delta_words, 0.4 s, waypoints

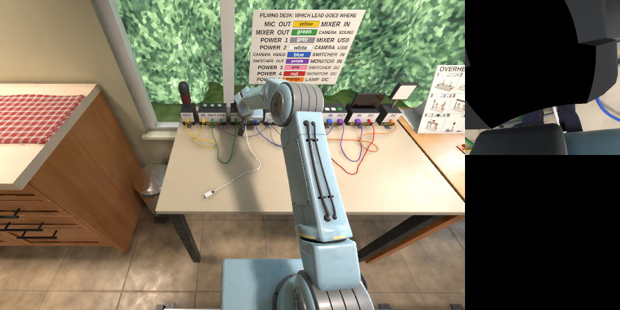R 55 618 752, 0 90 44, 100 0 -1, 13. Base. Head 0 49. Camera 1470, 0 75 66, 100 0 0

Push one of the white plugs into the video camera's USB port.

R away 9 tipaway 0 close 13 B500500500 E499500
